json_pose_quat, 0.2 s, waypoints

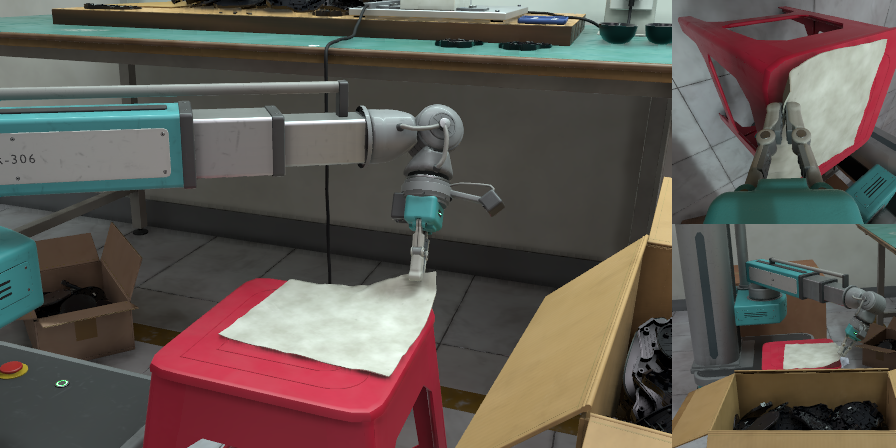R 316 -565 494, -53 -7 -84, -85 4 53, 2. Camera -539 -773 863, 88 33 -33, 36 -93 1
{"arm": {"position": [0.316, -0.565, 0.494], "rotation": [0.223, 0.672, -0.685, -0.170], "gripper": 0.002}}

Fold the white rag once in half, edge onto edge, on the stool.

{"arm": {"position": [0.313, -0.562, 0.490], "rotation": [0.253, 0.690, -0.676, -0.060], "gripper": 0.000}}
